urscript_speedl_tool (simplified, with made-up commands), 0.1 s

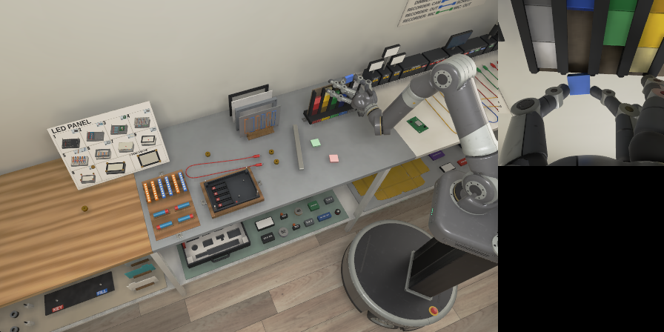R 471 1109 1194, -36 -6 93, -93 0 -36, 36, tips 0 -33 176, 30 110 168, 0 27 178, -30 109 168. Base. Camera 1334, 0 84 54, 100 0 0

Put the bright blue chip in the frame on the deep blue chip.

speedl(in_tool([0.005, -0.016, 0.000, 0.03, 0.07, 0.47]), a=5)
rq_move(220)
set_thumb([0.000, 0.000, 0.000])
set_index([0.000, 0.000, 0.000])
set_middle([0.000, 0.000, 0.000])
set_ring([0.000, 0.000, 0.000])
set_base([0.000, 0.000, 0.00])
